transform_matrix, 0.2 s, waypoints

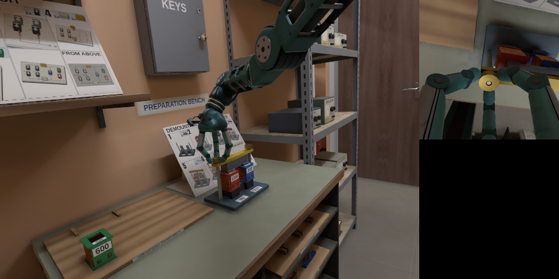R 591 -198 992, 0 0 -100, -43 -90 0, 28, tips 0 -23 153, 19 11 153, -19 11 153. Base. Camera 126 383 1203, 63 -75 -20, -78 -62 -11
matrix: 0.902 -0.432 -0.002 0.591 -0.432 -0.902 0.001 -0.198 -0.002 0.000 -1.000 0.992; gripper: 0.028; thumb: 0.000 -0.023 0.153; index: 0.019 0.011 0.153; middle: -0.019 0.011 0.153
base: 0.000 0.000 0.000

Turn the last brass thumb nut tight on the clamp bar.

matrix: 0.878 -0.479 -0.003 0.591 -0.479 -0.878 0.000 -0.198 -0.002 0.001 -1.000 0.992; gripper: 0.011; thumb: 0.000 -0.019 0.153; index: 0.015 0.009 0.153
